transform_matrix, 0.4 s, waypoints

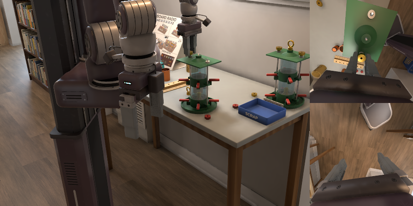R 189 -394 331, 0 0 -100, 34 94 0, 94. L 221 409 246, 0 0 -100, -68 -73 0, 25. Base. Camera 345 -1055 686, -18 89 -42, 98 17 -6
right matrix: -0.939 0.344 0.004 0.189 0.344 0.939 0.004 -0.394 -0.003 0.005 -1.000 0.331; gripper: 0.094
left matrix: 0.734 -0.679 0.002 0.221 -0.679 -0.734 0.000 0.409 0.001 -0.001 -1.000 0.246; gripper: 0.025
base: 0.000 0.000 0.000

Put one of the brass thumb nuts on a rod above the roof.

right matrix: -0.939 0.344 0.004 0.189 0.344 0.939 0.002 -0.394 -0.003 0.004 -1.000 0.331
left matrix: -0.085 -0.996 0.003 0.222 -0.996 0.085 0.000 0.409 -0.001 -0.003 -1.000 0.244; gripper: 0.013
